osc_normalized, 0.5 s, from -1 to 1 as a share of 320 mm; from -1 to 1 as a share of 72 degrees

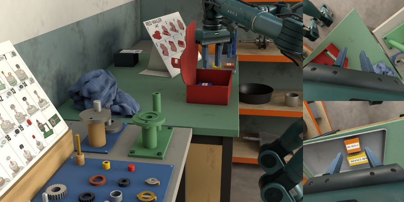R 384 -367 77, 0 0 -100, -5 100 0, 63. L 414 325 200, 0 -1 -100, 78 62 -1, 37. Base. Camera 309 1572 523, 23 -91 -34, -97 -24 -3

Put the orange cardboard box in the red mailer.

[-0.008, -0.011, -0.177, 0.000, 0.000, 0.000, -0.19, 0.000, 0.000, 0.000, 0.000, 0.000, 0.000, 0.33, 0.000, 0.000, 0.000]
